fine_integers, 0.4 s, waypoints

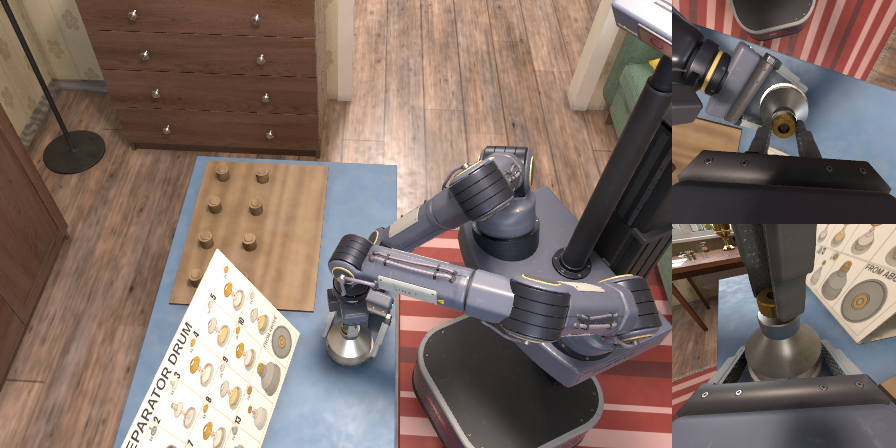R 535 -27 20, 68 61 -42, 67 -75 0, 102. L 535 -25 106, -1 0 -100, 28 96 0, 33. Base. Camera 817 534 1213, -25 -57 -78, -91 41 0
53502,-2671,2016,-22086,-8410,-14130,10152,53544,-2509,10602,-4479,-31034,13,3297,0,0,0

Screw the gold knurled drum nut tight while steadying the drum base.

53416,-2586,1958,-22163,-8471,-14088,9100,53752,-2621,10536,-17716,-25959,-44,2192,31,19,1
